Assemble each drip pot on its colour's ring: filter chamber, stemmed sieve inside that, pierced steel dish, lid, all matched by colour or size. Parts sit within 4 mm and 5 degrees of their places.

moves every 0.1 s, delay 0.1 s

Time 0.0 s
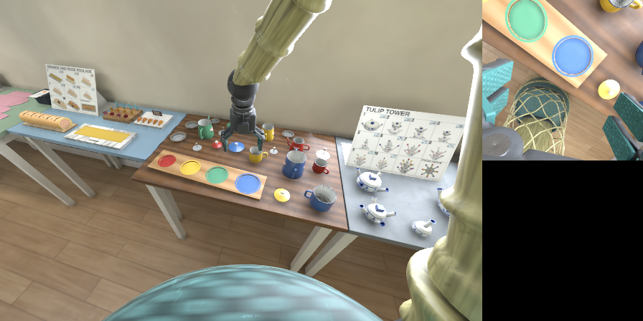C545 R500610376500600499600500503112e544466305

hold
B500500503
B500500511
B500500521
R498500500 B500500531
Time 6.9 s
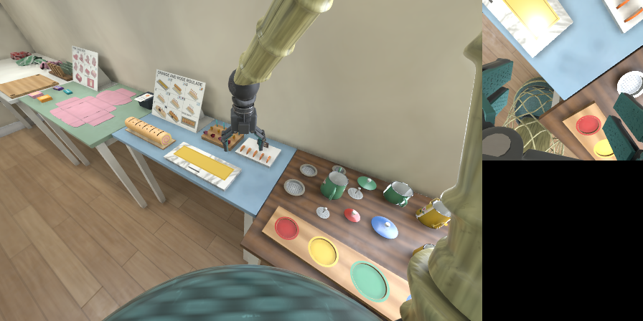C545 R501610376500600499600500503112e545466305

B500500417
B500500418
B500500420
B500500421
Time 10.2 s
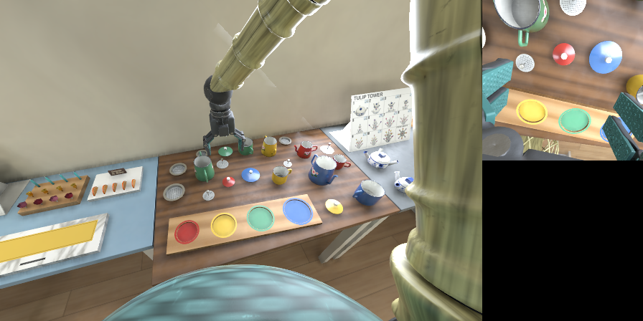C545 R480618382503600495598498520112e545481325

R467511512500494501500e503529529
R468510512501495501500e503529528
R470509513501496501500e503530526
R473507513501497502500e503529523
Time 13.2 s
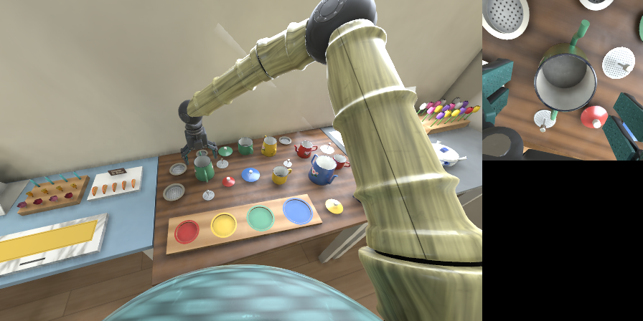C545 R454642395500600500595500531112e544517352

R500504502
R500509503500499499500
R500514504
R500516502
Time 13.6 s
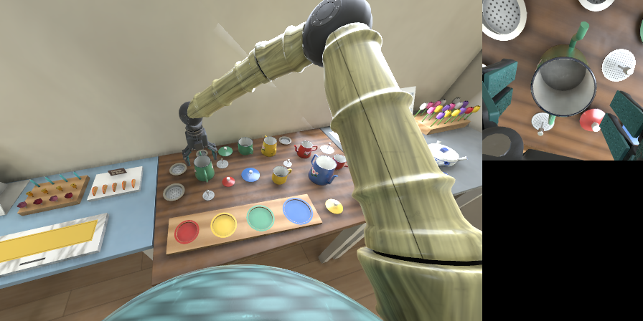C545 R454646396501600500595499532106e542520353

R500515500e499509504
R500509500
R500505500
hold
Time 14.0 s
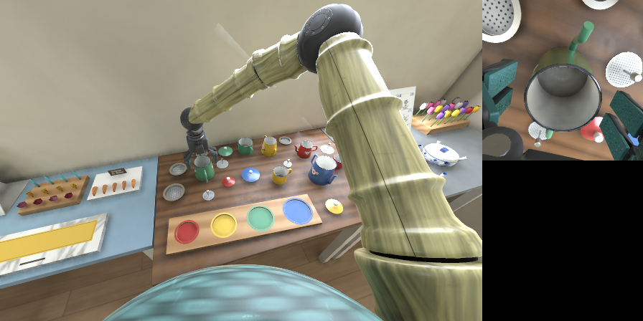C545 R454651397501600500595500531106e542523354

hold
R501500500500500500460
R501500500500500500460
R500500500500500500460
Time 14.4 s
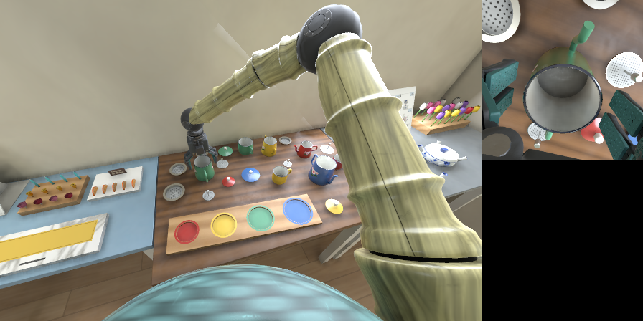C545 R454651397501600500595499531088e542523355

R499499500500500500460
R500500500500500500490
R500500500500500500490
R500500500500500500490
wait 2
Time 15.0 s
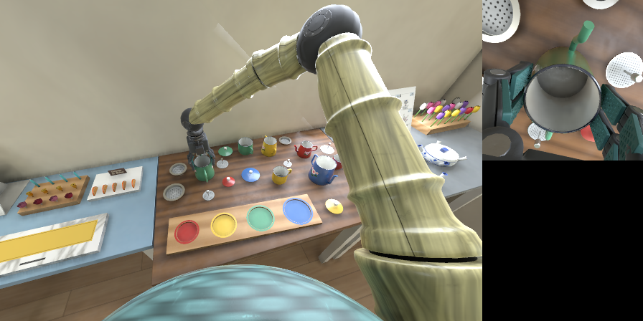C545 R454651397501600500595499531079e542523355

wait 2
R500497499
R501492499
R505481496
R510472490e516479491
R518469483500501500500e523473488
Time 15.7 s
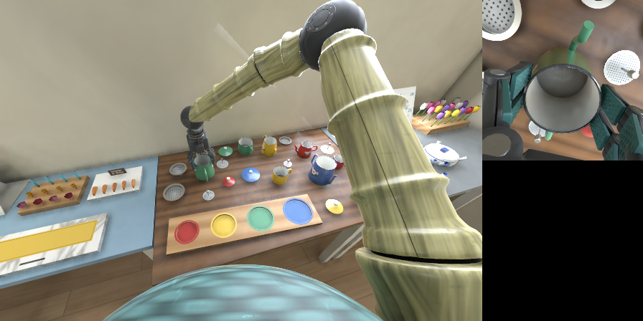C545 R456646395501600500595499531079e545517352

R526474476500502500500e527471486
R532484470500502500500e529472485
R536493466499502500500e528476485
R538497465499503500500e527478484
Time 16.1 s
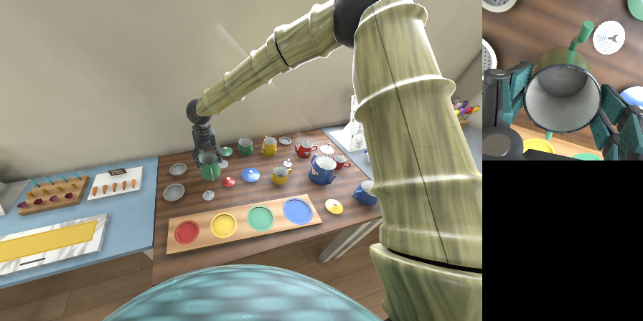C545 R468637384500600501596500529079e557505345

R538498465e526480484
R538500465500502499500e525481484
R538502465500503499500
R538504465499503500500
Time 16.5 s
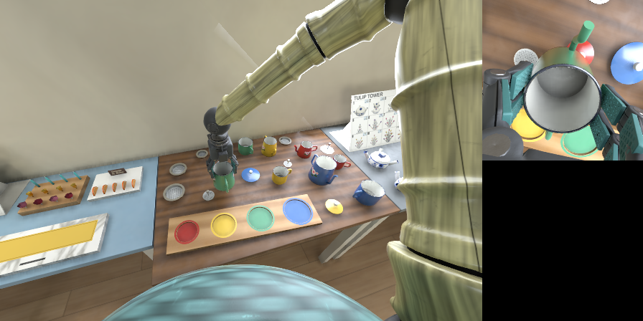C545 R484637368500600501597500526079e568496338

R537506465499502500500e521486485
R538508465499502499500e517487486
R538509465499503499500e514487485
R536509466e512488485
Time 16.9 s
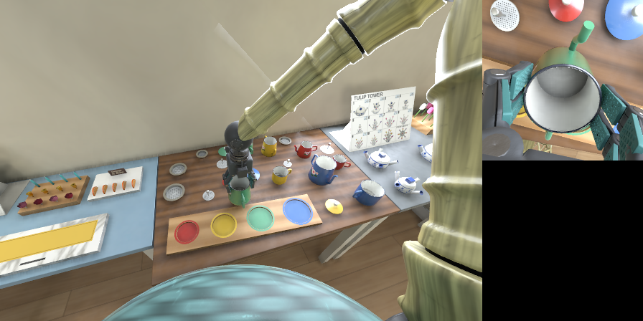C545 R501640352500600500598500522079e576489330

R534508468500502499500e509489487
R528506474
R521505481500501500500
R512503489499501500500
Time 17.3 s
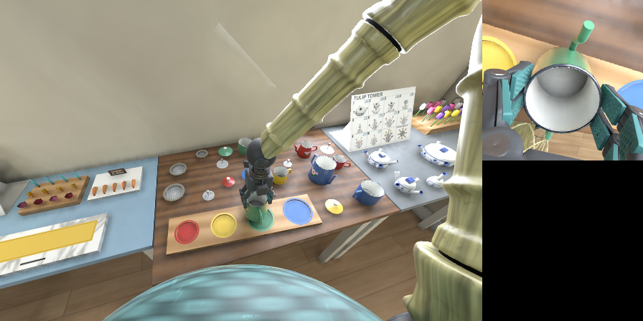C545 R515644340500600501598500520079e579485326

R505501495
R502500498500500499500
hold
hold
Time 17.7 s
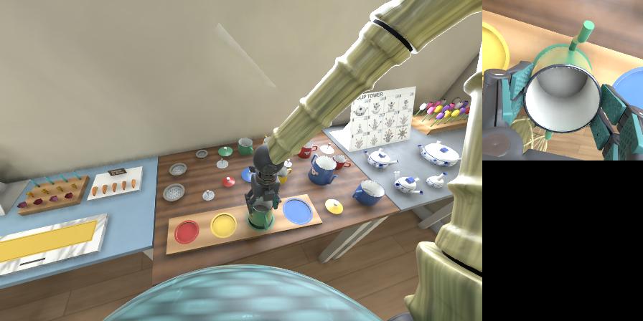C545 R517645337500600500598500519079e579484325

hold
R500501499
R501503497
R500506497
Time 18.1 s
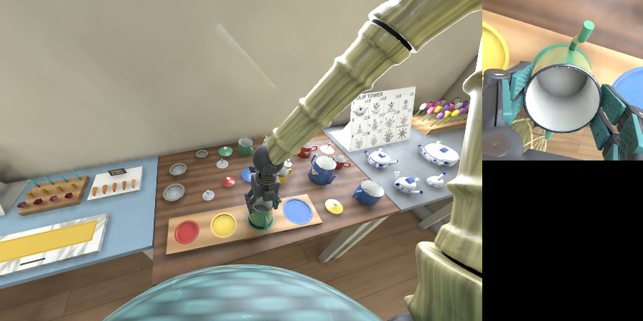C545 R517645337500600500598500519079e578484325

R500509498
R500508500
R500505500
Re501503502
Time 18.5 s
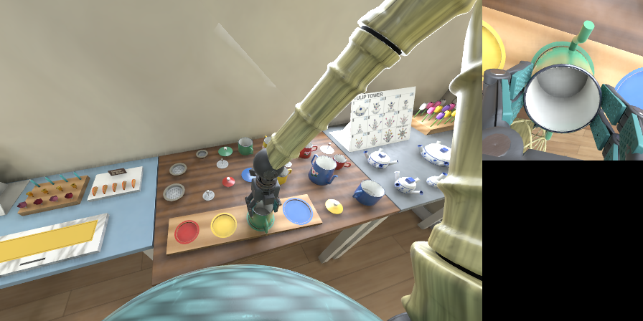C545 R518649336500600500598500519079e574485327

hold
hold
R499501500500500500515
hold
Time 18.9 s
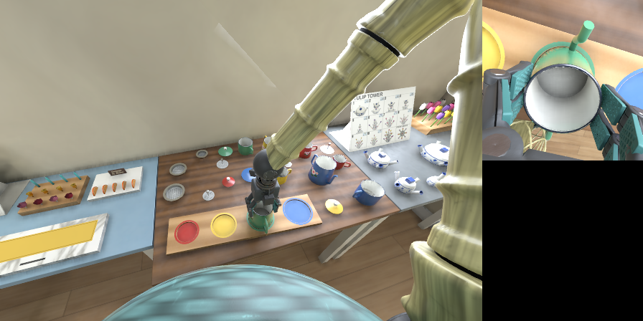C545 R518649336500600500598500519079e575486328

hold
hold
hold
R500499500
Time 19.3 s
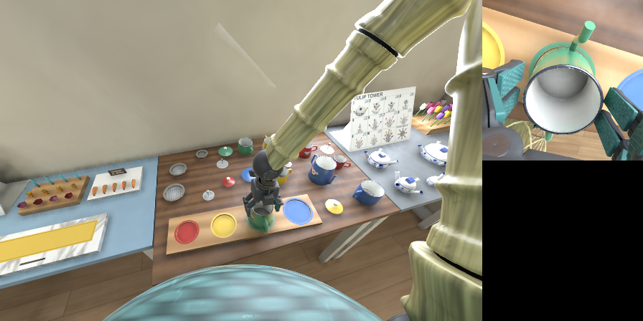C545 R518649336500600500598500519094e574486328

hold
hold
hold
R500496499
R500491500
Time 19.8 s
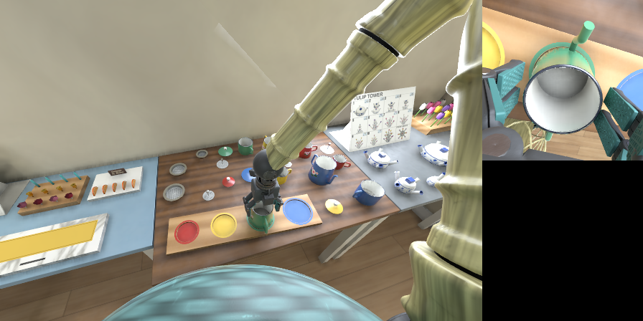C545 R518648336500600500598500519094e575485327

R501484501
R504479503500500500518
R512483508e533499488
R521491514
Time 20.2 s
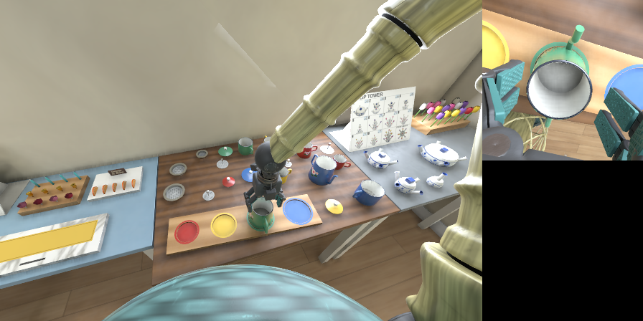C545 R520641338500600501598500519108e585483322

R530497521499499500500
R536499526
R540500528500499500500e544514490
R542500529501498500500e544515489
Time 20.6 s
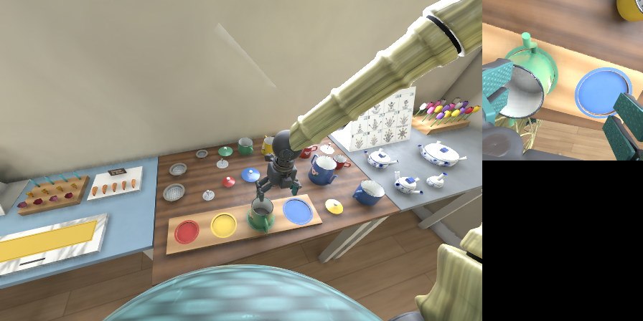C545 R536640349500600499598500520112e604488318

R543500530e541515488
R543500530500499499500e536515488
R542499531500498499500e533516489
R542499531e531515489
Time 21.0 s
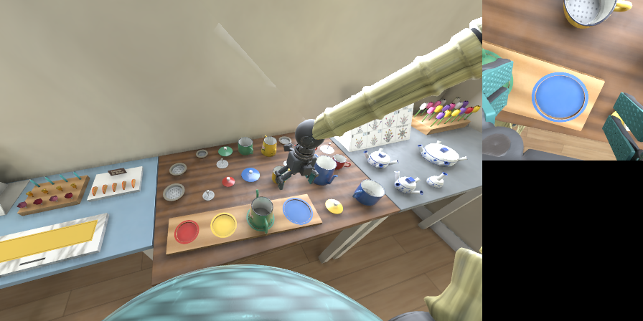C545 R555640362499600499597501523112e622496312

R542500530501499499500e528515490
R542500530501499499500e525516491
R542499530500498499500e522515491
R542500530e520516493
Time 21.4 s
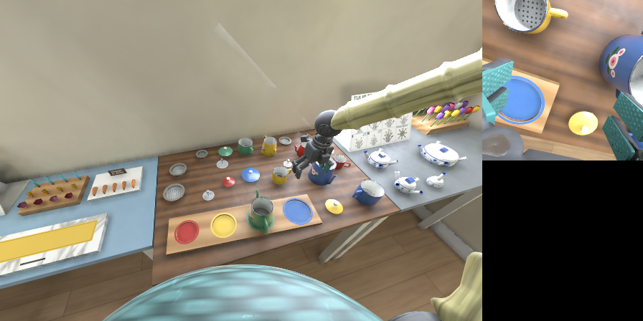C545 R574640375499600499597501525112e634503307

R541500529501499499500e518516494
R538500528501499499500
R531502523
R523505517500499500500
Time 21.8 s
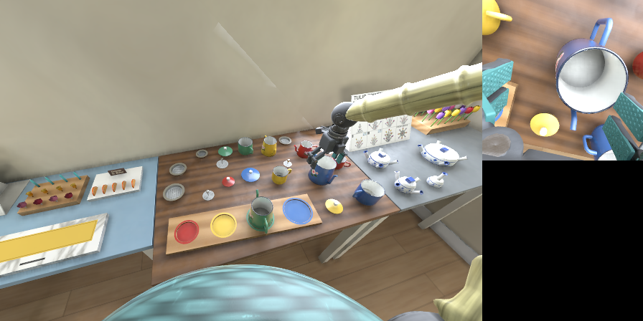C545 R590640387500600499596501526112e641510306

R513506510
R506506505
R501503501501500499500
R499500500
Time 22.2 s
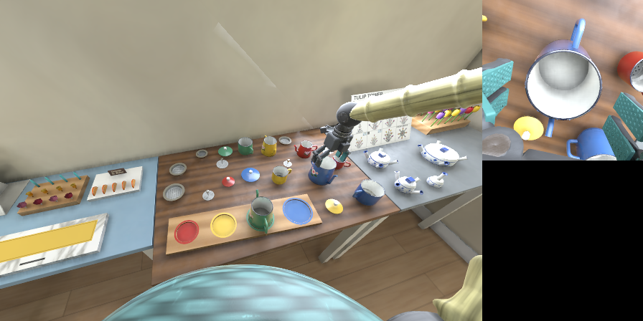C545 R595643390499600499596501527112e642512307

hold
hold
R499502502500499500500
R498505503e500505505
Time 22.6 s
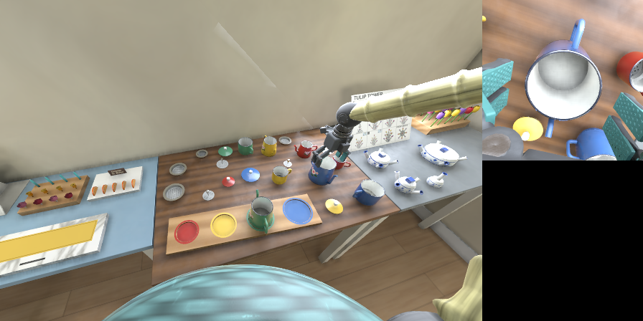C545 R594643390500600500596500528112e642512307

R498510503500499499500e499506507
R499514502
R499512500
R499506499
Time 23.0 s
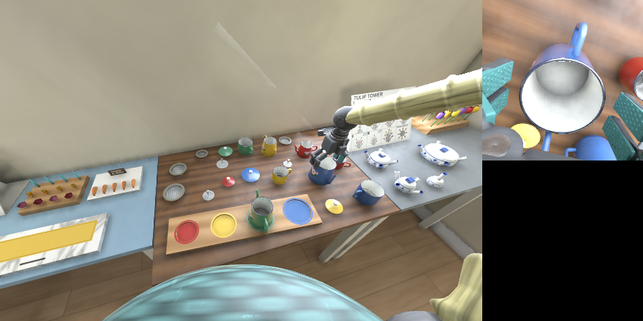C545 R594649391501600500596500529112e641515310

R499502499
hold
hold
R500500500500500500460
R500500500500500500460
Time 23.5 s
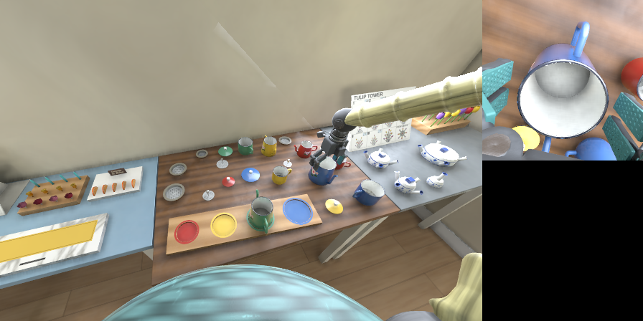C545 R594649391501600500596500529112e641515311

R499500500500500500460
R499499500500500500460
R499499500500500500490
R500499499501500500490
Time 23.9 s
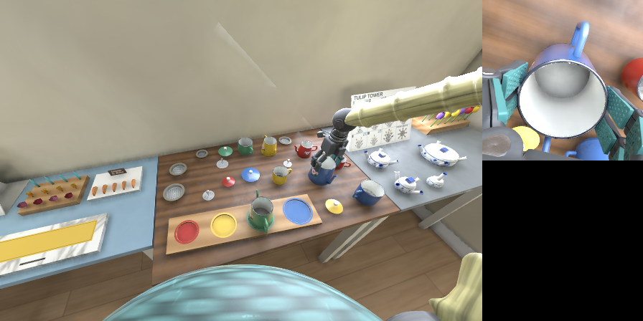C545 R594649391501600500596500529089e641515311

R500499499501500500490
R499500500
R499500500
hold
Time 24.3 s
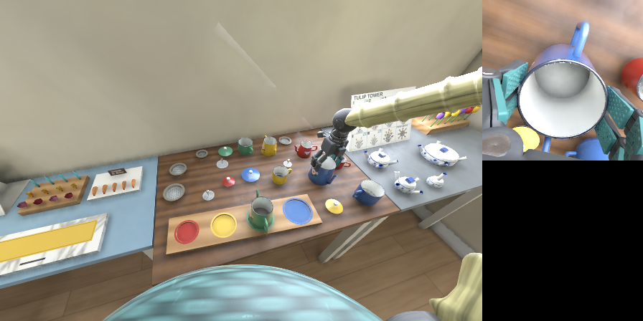C545 R594649391501600500596499529089e641515311

hold
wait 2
R499498500
R499495499500499500500
R498489498500497500500
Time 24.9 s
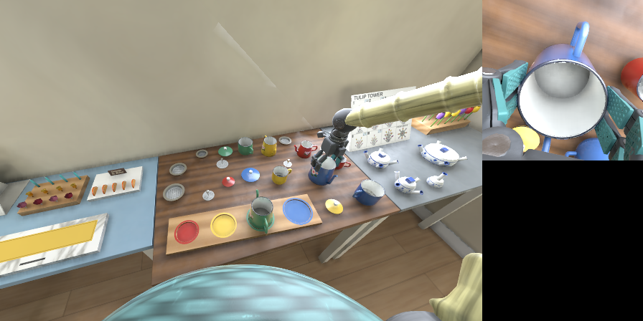C545 R594649391500600500596500529089e641515310

R497483497500494500500
R495479495500490500500
R494481492500487500500e508498488
R492487490500484500500e509501490
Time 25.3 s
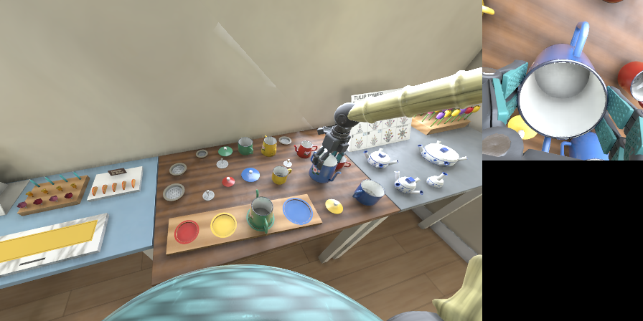C545 R592641389500600501590499543089e643512305

R492493489499482500500e507502493
R491497490500481500500e505503495
R491499489500481500500
R492498488500481500500
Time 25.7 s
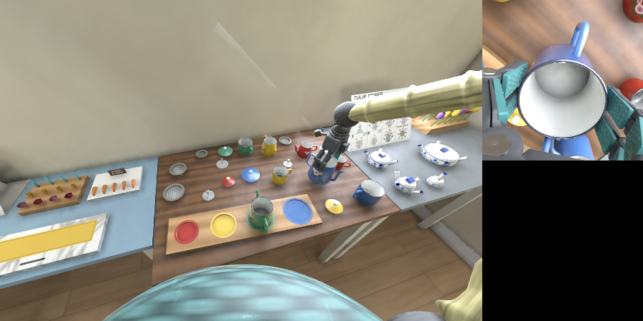C545 R589640384500600501574499567089e646513303

R492498489500482500500
R492499490499482500500e506505497
R491500489499481500500
R491499489500481500500
